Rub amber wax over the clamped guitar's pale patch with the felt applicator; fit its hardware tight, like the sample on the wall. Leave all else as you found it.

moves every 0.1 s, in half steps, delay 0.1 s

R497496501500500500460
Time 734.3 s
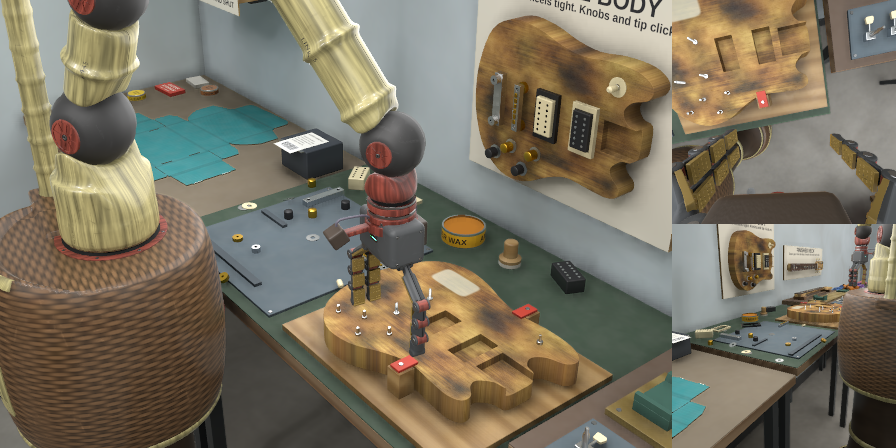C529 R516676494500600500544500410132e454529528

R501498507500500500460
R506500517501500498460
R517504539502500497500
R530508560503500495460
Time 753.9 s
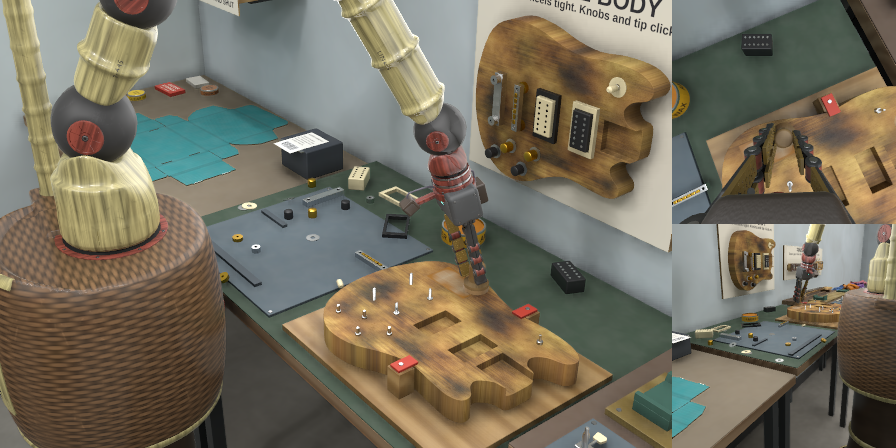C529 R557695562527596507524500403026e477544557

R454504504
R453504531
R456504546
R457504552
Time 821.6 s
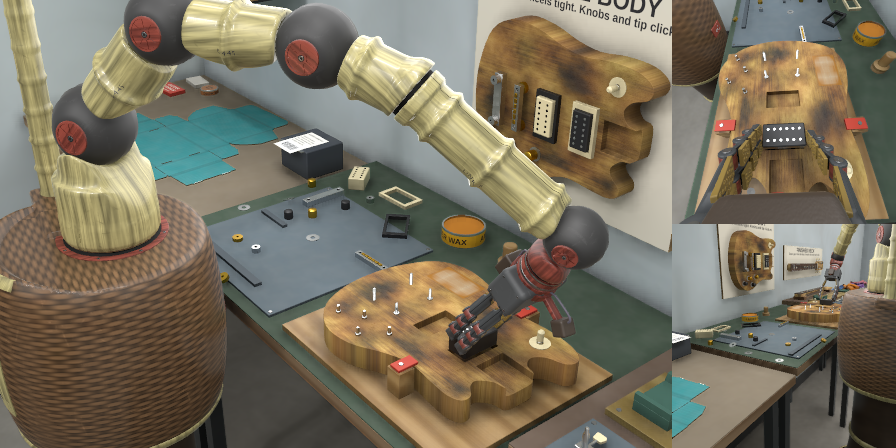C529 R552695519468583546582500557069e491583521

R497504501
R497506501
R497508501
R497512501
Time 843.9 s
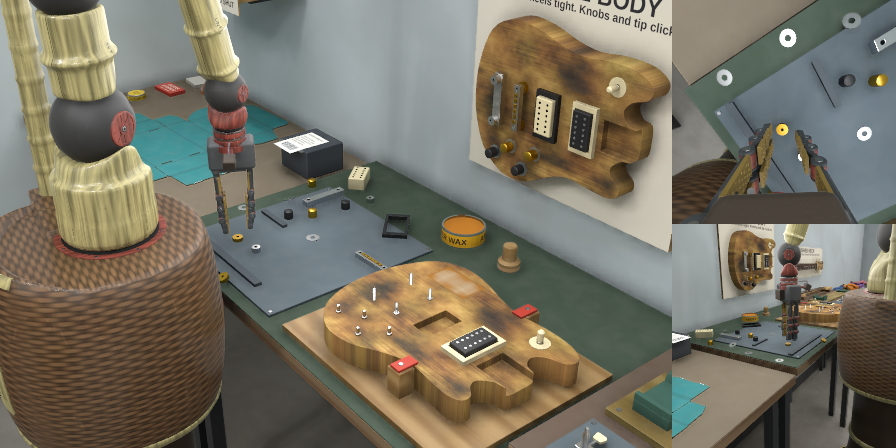C529 R446708636501600500599499512036e426543599

R500498496
hold
hold
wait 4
R499500497
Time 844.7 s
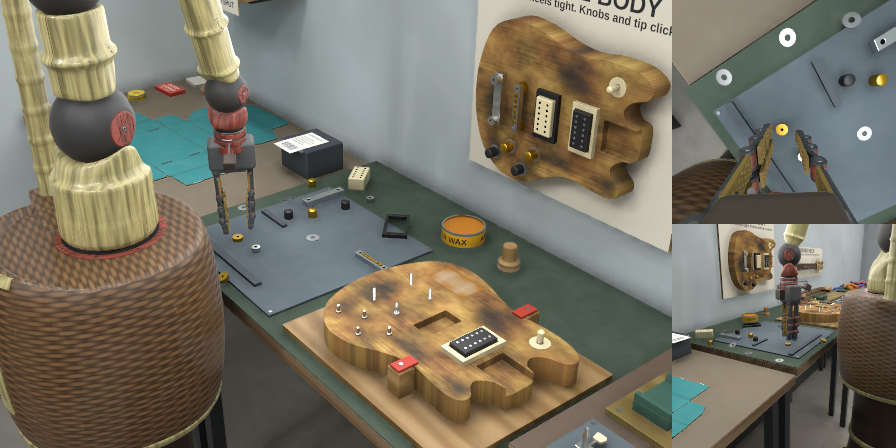C529 R446708636500600500599499512036e426543599

R498504499
R496510500499500502500
R496514500
R497518501
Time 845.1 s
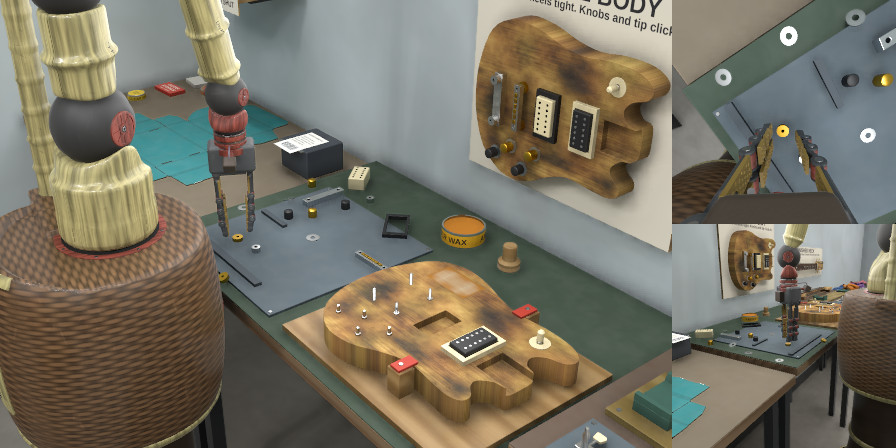C529 R446709636500600500599500512036e427544600

R497520501
R497516496
R499508497
R499502497
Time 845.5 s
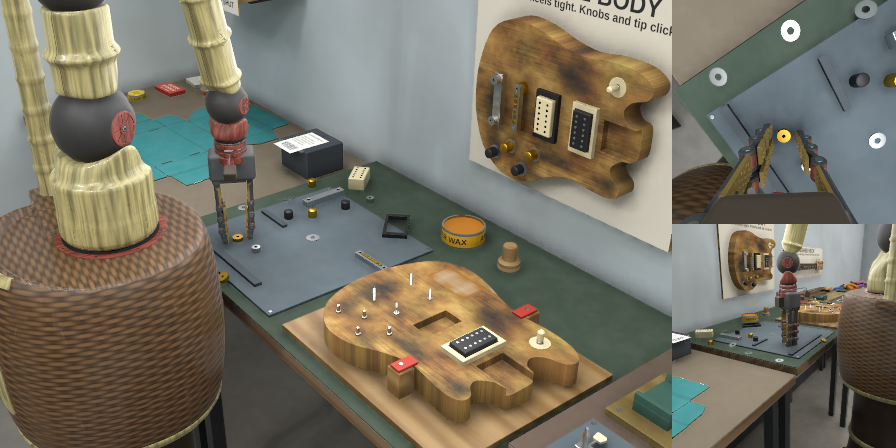C529 R445714637500600500599500512036e428547604

hold
hold
R498496499500500500464
hold
hold
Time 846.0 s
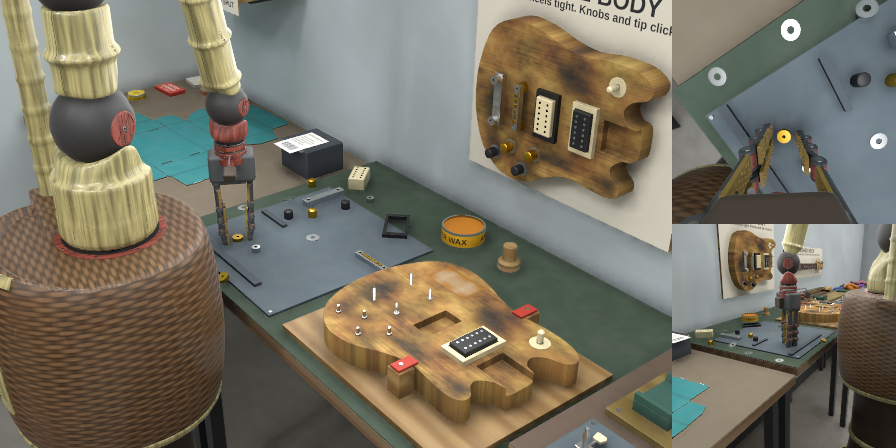C529 R445715637500600500599500512036e429548604

hold
hold
hold
hold
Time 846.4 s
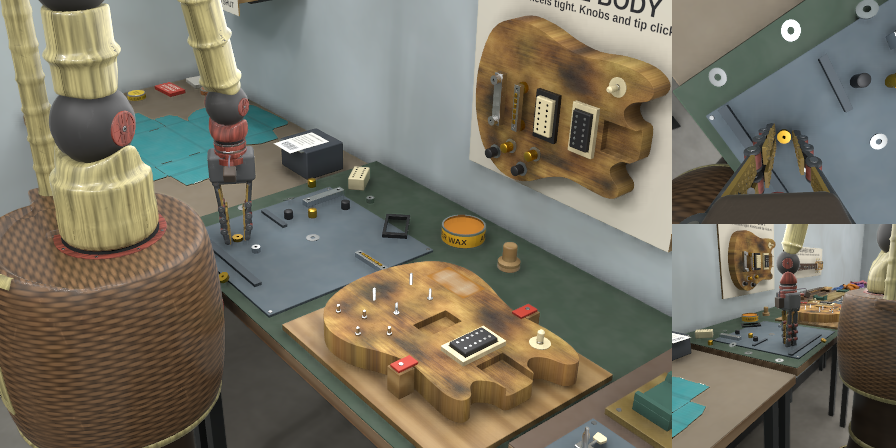C529 R445715637500600500599500512023e428548604

hold
hold
hold
hold
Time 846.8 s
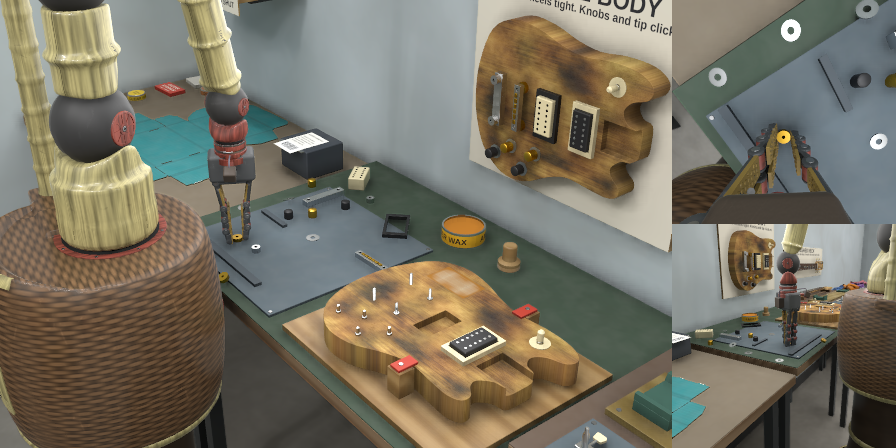C529 R445715637500600500599500512019e428548604

hold
R501494498
R501492498
R499486497
R501480494500498500500
R511474485500494500500
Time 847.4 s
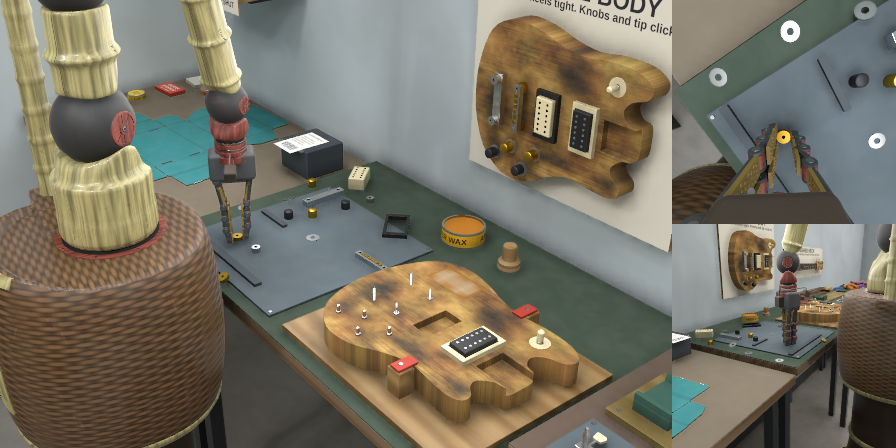C529 R445714637500600500599500512019e428547603

R524470470500492500500
R541470447500484500500
R558472429500476500500
R571474414498472499500
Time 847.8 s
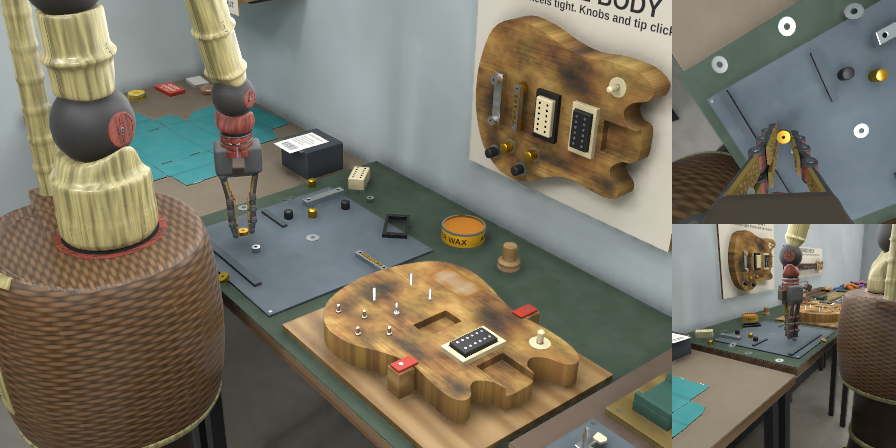C529 R451708631499600500598501519019e429542596

R580474407498468499500
R581474403499466497500
R580474403497468496500
R580474403497468498500
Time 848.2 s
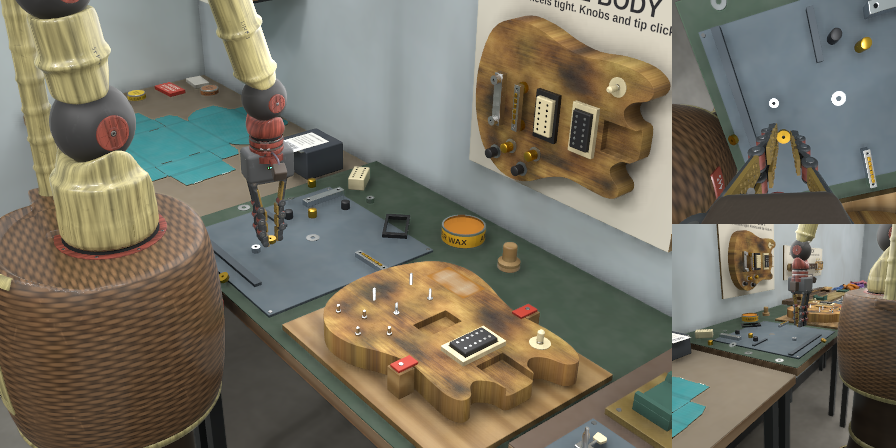C529 R467703612499600501591501541019e436538583

R582474402497466498500
R584476403497466498500
R582476402497466498500
R582474402497466498500
